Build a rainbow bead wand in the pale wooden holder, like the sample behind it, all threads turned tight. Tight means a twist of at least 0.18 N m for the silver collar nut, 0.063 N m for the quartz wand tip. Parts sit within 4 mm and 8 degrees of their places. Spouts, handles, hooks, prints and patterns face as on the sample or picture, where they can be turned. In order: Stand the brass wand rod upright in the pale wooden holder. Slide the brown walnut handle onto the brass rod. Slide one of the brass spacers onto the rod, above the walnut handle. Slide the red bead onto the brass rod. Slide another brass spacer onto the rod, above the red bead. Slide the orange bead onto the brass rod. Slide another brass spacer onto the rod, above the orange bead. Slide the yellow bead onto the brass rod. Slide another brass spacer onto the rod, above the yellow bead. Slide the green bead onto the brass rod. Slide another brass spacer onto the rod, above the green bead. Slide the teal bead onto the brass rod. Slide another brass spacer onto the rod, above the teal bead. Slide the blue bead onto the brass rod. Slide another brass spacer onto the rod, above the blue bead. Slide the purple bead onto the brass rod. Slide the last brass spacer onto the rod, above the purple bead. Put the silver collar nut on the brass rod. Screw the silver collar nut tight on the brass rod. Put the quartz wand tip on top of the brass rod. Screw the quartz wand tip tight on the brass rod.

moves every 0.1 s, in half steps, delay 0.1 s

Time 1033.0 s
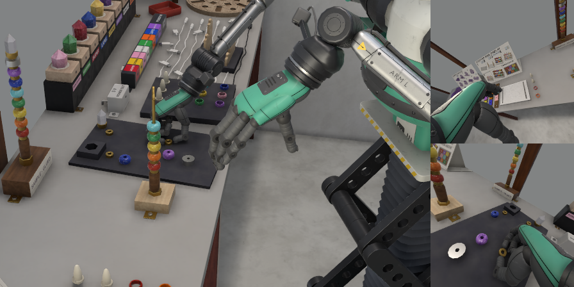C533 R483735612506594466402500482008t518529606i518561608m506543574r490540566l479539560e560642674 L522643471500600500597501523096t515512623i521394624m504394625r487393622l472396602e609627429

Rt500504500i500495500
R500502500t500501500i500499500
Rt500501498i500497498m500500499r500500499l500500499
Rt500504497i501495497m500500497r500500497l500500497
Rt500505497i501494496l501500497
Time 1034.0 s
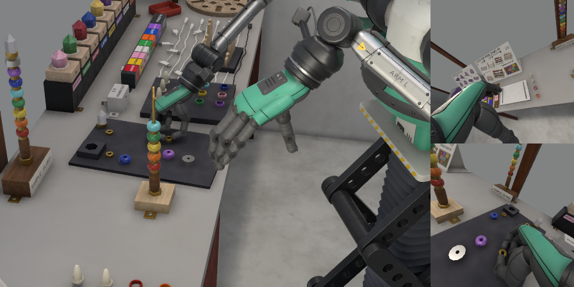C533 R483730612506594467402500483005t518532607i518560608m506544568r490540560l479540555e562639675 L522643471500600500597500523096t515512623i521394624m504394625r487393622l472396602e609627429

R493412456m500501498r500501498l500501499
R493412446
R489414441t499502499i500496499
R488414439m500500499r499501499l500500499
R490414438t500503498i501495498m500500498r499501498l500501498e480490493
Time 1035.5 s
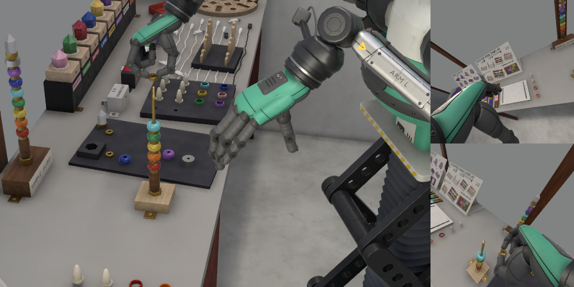C533 R477666567506594467402500482006t518531606i518559608m506544566r490542559l479541554e541633661 L522643471500600499597501523096t515512623i521394624m504394625r487393622l472396602e609627429

R502482462
R503494480
R502498493
hold
hold
hold
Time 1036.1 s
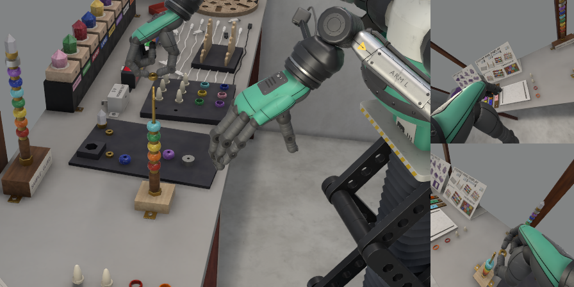C533 R478663561506594466402500482006t518531606i518559608m506544566r490542559l479541554e538631657 L522643471500600500597501523096t515512623i521394624m504394625r487393622l472396602e609627429

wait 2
R500500490
R501500482
R502502479
R500502483
R500506490
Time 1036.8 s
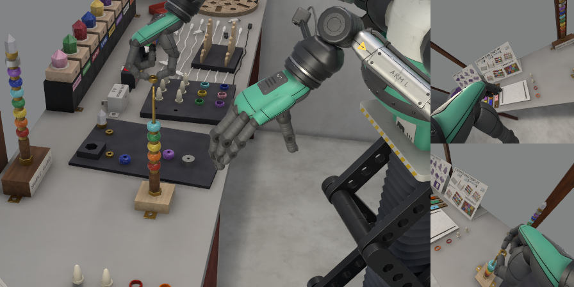C533 R478663558506594466402500482006t518531606i518559608m506544566r490542559l479541554e536632656 L522643471500600500597501523096t515512623i521394624m504394625r487393622l472396602e609627429

R500510497
R500514500
R500516500
R500520500
R500528500
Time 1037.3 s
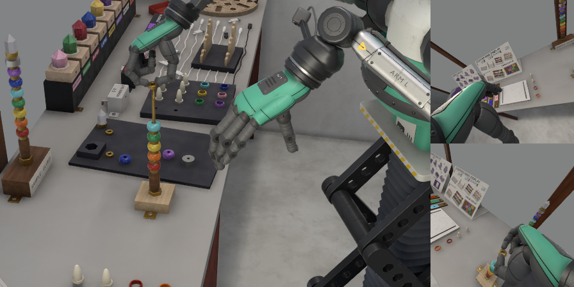C533 R478667557506594466402500482006t518531606i518559608m506544566r490542559l479541554e536633655 L522643471500600500597501523096t515512623i521394624m504394625r487393622l472396602e609627429

R500546500
R500564500
R501570502
R501564502e503516500
R500546500
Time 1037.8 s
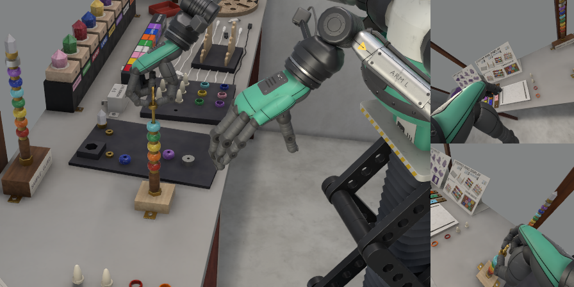C533 R478679557506594466402500482006t518531606i518559608m506544566r490542559l479541554e537638655 L522643471500600500597501523096t515512623i521394624m504394625r487393622l472396602e609627429

R500528500
R502512499
hold
hold
hold
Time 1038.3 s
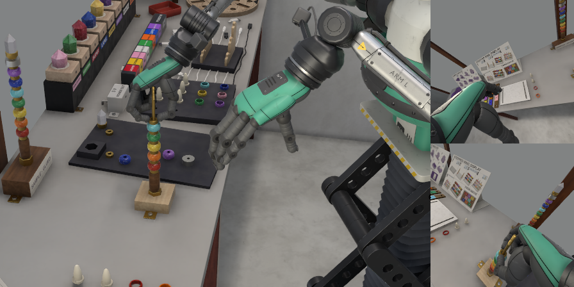C533 R478686557506594466402500483006t518531606i518559608m506544566r490542559l479541554e537639655 L522642471500600500597501523096t515512623i521394624m504394625r487393622l472396602e609627429

hold
R500498500i500499500
Rt500501500i500499500
R498496504t500499500i500501500
R497496510t500497500i500502499
R497498522i500503500
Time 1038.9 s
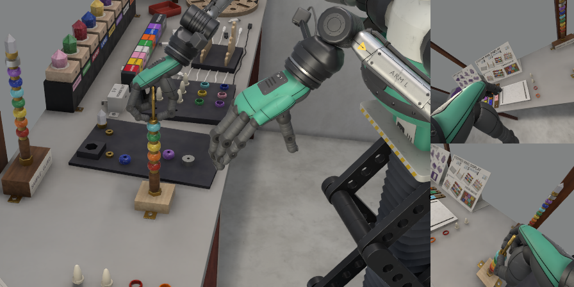C533 R478686557506594466402500482007t518530606i518560608m506544566r490542559l479541554e537639655 L522643471500600500597501523096t515512623i521394624m504394625r487393622l472396602e609627429

R495502534t499496500i499505500m500500501r500500501l500500501
R487522549t499492501i499510500m500499504r500499503l500499502
R481546559500502500500t499491501i499511500m500499505r500498503l500499504
R475570561502504499500t500495500i499508500m500500505r500498503
R472584553500506500500m500500504r500499503l501499503
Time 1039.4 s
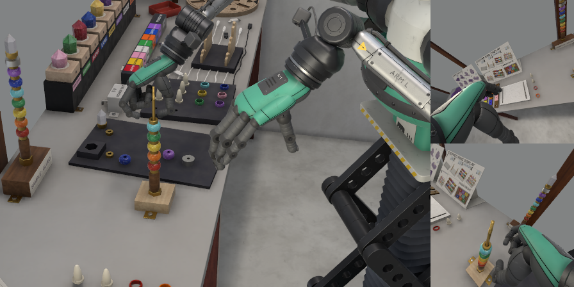C533 R474692569505594466401500483022t517520607i517572608m506543571r490540562l478540557e542639660 L522643471500600500597501523096t515512623i521394624m504394625r487393622l472396602e609627429

R473590547500506500500l500500502
R473592547500506500500r500500502l500500501e504518499
R473590547500506500500l500500501e501518494
R471590548500506500500e499522491
R471584548501506502500e497524490
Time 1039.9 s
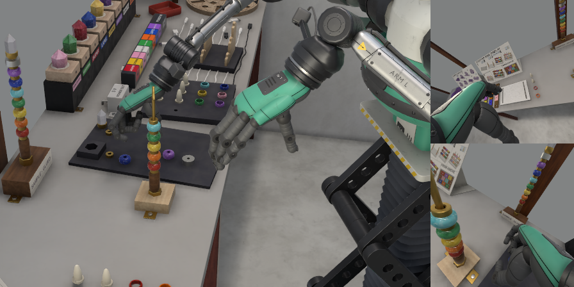C533 R467715581505594466401501488024t517520606i516574608m506543574r490540565l478539559e544644661 L522642471500600500597501523096t515512623i521394624m504394625r487393622l472396602e609627429

R472576550
R475554541
R482530530500502500500
R490512517
hold
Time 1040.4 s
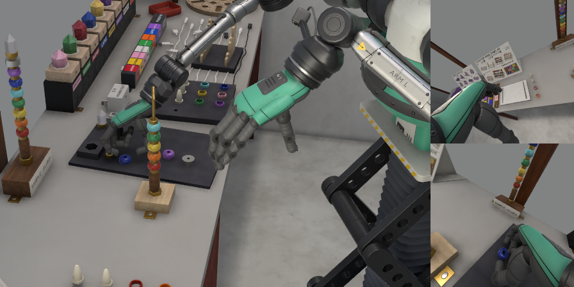C533 R460730591504594466400500491024t517520606i516574608m506543574r490540566l478539560e543649659 L522643471500600500597501523096t515512623i521394624m504394625r487393622l472396602e609627429

R500500500
hold
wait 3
R496512501t500505500i500495500
R490526500
R491528501i501495500
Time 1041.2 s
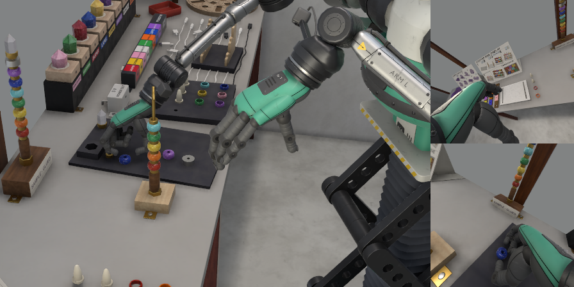C533 R460731591503594466400500491022t517521606i517573608m506543574r490540566l478539560e543650658 L522643471500600500597501523096t515512623i521394624m504394625r487393622l472396602e609627429

R494520502t500502500i500495500
R498510501t500502500i500495500
R500504500i500495500
Rt500499500i500499500
Rt500501499i500498499m500500499r500501499l501500499
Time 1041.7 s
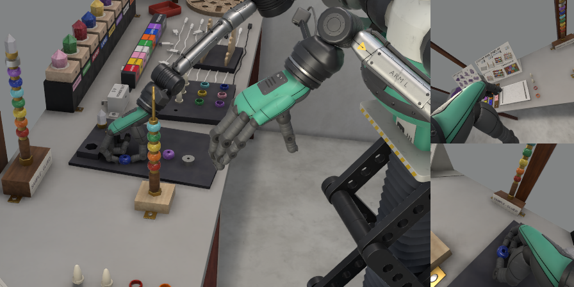C533 R459736591503594466400500491014t517525607i517565608m506543574r490540566l478539560e542652656 L522643471500600500597501523096t515512623i521394624m504394625r487393622l472396602e609627429

Rt500504498i501496497m500500497r500500497l501500497
R500498500t500505498i501495497
R500486500t500506499i501493498m500500497r500500497l501500497
R502466499m500500497r500500497l501500497
R507438492m500500497r500500497
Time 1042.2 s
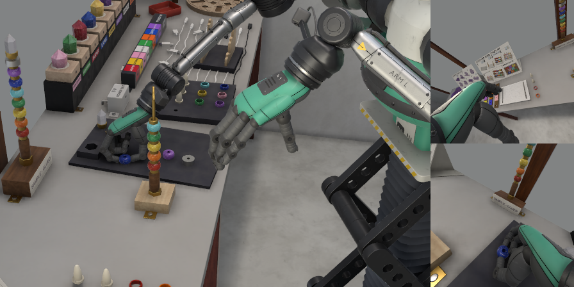C533 R459735591503594466400500491012t517527606i518565607m506543571r490540562l479539557e542652656 L522643471500600500597500523096t515512623i521394624m504394625r487393622l472396602e609627429

R514418482500498500500t501505498m500500497r500500497l500500498
R520404473500496500500e509462523
R525402467500496500500m500500497r500501498l500501498e511462522
R527402466500496500500e507466517
R526402464499496498500m500500497r500501498l500501498e508472514
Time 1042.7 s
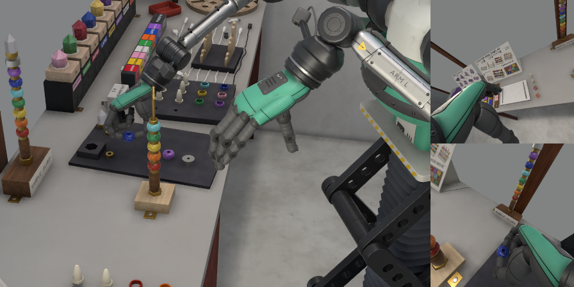C533 R463712586503594466401500489012t518527607i517565608m506544566r491540558l479540553e545642663 L522642471500600500597501523096t515512623i521394624m504394625r487393622l472396602e609627429

R526402464499494498500e505474511
R526400464e503474508
R528402464500496500500m500501499r499502499l500501499e496470501
R527402463500496500500e494474499
R526402464499496498500e492476496
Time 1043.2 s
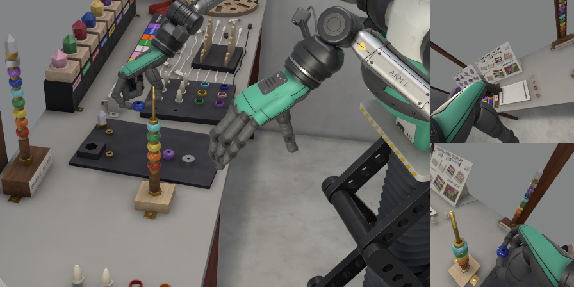C533 R469689578504594466401499486012t518527607i517565608m506544563r490541556l478541551e545637664 L522643471500600500597501523096t515512623i521394624m504394625r487393622l472396602e609627429

R524402462499496498500
R524414455500496500500
R523430451502496499500
R517456453
R510476463
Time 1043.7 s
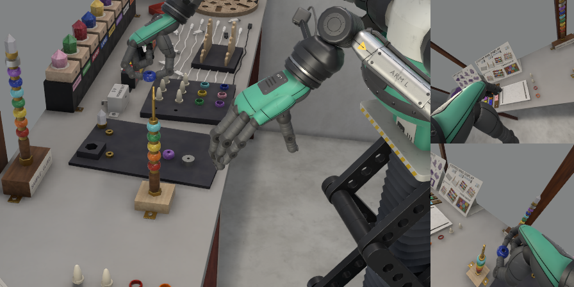C533 R476666567506594466401500483012t518527607i517565608m506544563r490542556l478541551e541631661 L522643471500600500597501523096t515512623i521394624m504394625r487393622l472396602e609627429

R503492478
hold
hold
hold
hold
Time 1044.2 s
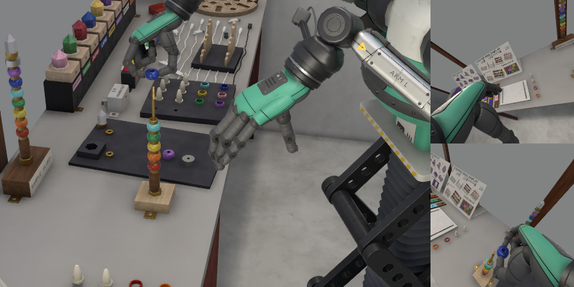C533 R477663562506594467402500482012t518527607i517565608m506544563r490542556l478541551e538631658 L522643471500600500597501523096t515512623i521394624m504394625r487393622l472396602e609627429

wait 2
R501500492
R504500482
R505502479
R504504482
R500508490
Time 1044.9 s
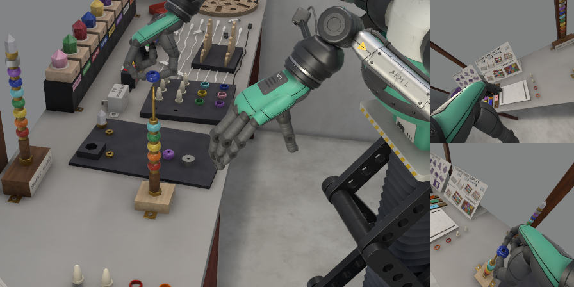C533 R478664559506594467402500482012t518527607i517565608m506544563r490542556l478541551e536631656 L522643471500600500597501523096t515512623i521394624m504394625r487393622l472396602e609627429

R499512496
R500514500
R503516500
R503526500
R500540500
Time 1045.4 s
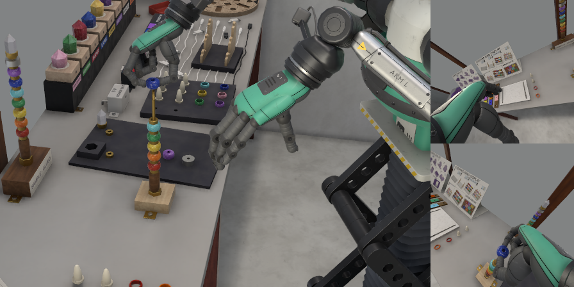C533 R478667558506594467402500482012t518527607i517565608m506544563r490542556l478541551e536632655 L522643471500600500597501523096t515512623i521394624m504394625r487393622l472396602e609627429

R500562500e504516502
R500578500e504518502
R500568500498500501500
R500544500
R500518500
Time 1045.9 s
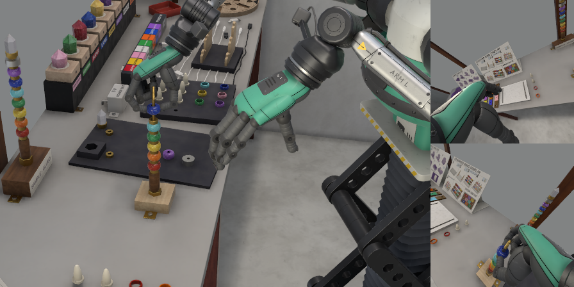C533 R478683558506594466402500482012t518527607i517565608m506545563r490542556l478541551e537637656 L522643471500600500597500523096t515512623i521394624m504394625r487393622l472396602e609627429

hold
hold
hold
Rt500502499i501496498
R500496503t499500500i500499500
R499496506t500499500i500501500
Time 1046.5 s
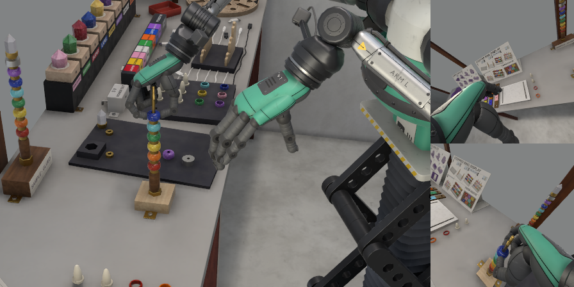C533 R478685558506594466402500482013t518527607i517565608m506544563r490542556l478541551e537637656 L522643471500600500597501523096t515512623i521394624m504394625r487393622l472396602e609627429

R499496508t500498500i500501500
R495498521t500497500i500502500
R493500535500502500500t500497500i500502499
R490504544500508500500t499496499i499505499m500499504r500500503l500500502
R486510545500518500500t499498499m500498507r500499504l500499503
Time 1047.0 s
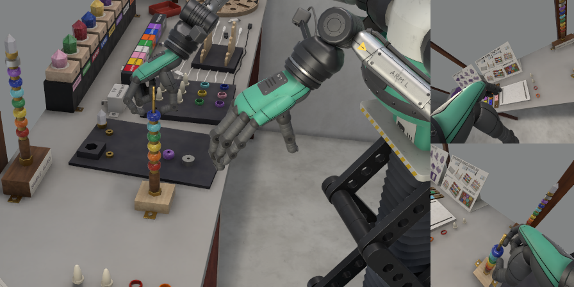C533 R477684563505594466401500483018t518524607i517568608m506544563r490542556l478541551e540637659 L522643471500600500597501523096t515512623i521394624m504394625r487393622l472396602e609627429

R483514537500528500500i500502500m500498507r500498507l501498506
R482518530500534500500m500500506
R482518523500536500500m500501504r500500504l500500503
R483520520500538500500m500501503r500500502l500500502
R483520520500538500500r500500502l500500502e489504488
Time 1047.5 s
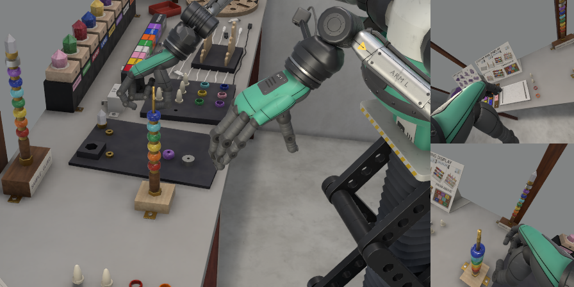C533 R472688571496594466401500510020t517522606i517571608m506543573r490541564l478540557e541639660 L522643471500600500597501523096t515512623i521394624m504394625r487393622l472396602e609627429

R482520523500538500500
R482518523500536500500m500500501r500500501
R484520522502536499500
R483518520500536500500
R483520520500538500500
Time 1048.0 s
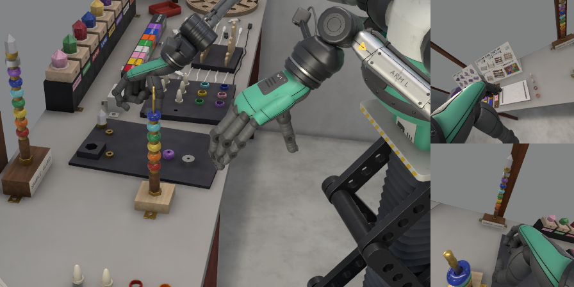C533 R467694577486594469409500542020t517522606i517571608m506543574r490540566l478540559e538641656 L522643471500600500597501523096t515512623i521394624m504394625r487393622l472396602e609627429

R481522521500538500500
R483520520500536500500
R483520520500536500500
R481520521502538499500e482510471
R483520520502538499500e480506470
